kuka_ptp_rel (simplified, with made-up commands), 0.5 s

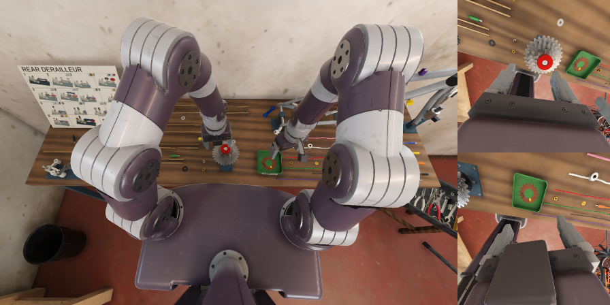R joints 1 16 38 117 1 10 -24, 334 -192 976, 0 0 -100, 39 -92 0, 93. L joints -24 17 35 111 0 16 -146, 341 62 991, 1 -1 -100, 17 -99 1, 73. Torso joints 818. Base. Camera 1 2 1671, 41 2 -91, 5 -100 0

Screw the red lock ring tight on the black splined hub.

R: PTP_REL {A1 0.05, A2 0.01, A3 0.01, A4 0.00, A5 0.07, A6 -0.01, A7 -0.11}
L: PTP_REL {A1 10.88, A2 -9.89, A3 0.82, A4 10.47, A5 -1.11, A6 -1.18, A7 38.43}
L: GRIP(93.9)
